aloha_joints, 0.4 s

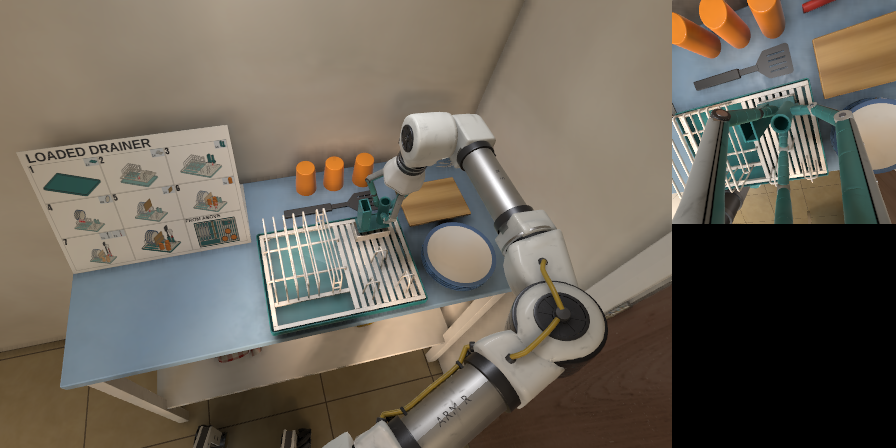R joints 119 57 -119 75 -72 75 -46, 648 -360 122, 16 10 -98, -48 -86 -17, 21, tips 0 -17 199, 14 9 198, -15 8 199. Torso joints 305. Base. Camera 100 -231 899, 54 -2 -84, 4 -100 5
[2.071, 0.989, -2.076, 1.315, -1.260, 1.310, -0.808, 0.12, 0.000, -0.017, 0.199, 0.014, 0.009, 0.198, -0.015, 0.008, 0.199, 0.305, 0.000, 0.000, 0.000]

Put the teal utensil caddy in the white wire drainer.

[2.043, 0.983, -2.077, 1.303, -1.260, 1.291, -0.815, 0.04, -0.001, -0.002, 0.194, -0.003, -0.002, 0.191, 0.006, -0.005, 0.190, 0.306, 0.000, 0.000, 0.000]
